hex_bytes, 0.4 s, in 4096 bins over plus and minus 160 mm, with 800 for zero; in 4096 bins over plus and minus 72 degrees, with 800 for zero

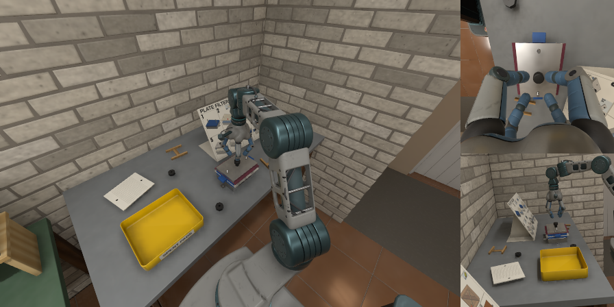R 32 538 616, 0 100 -1, 0 1 100, 48, tips 0 -33 157, 33 0 157, 0 33 157, -33 0 157. Base. Camera 705, 0 66 75, 100 0 0

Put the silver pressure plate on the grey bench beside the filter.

7F281C7FF8007F380CB36800800800800800800800800800800800800800800800
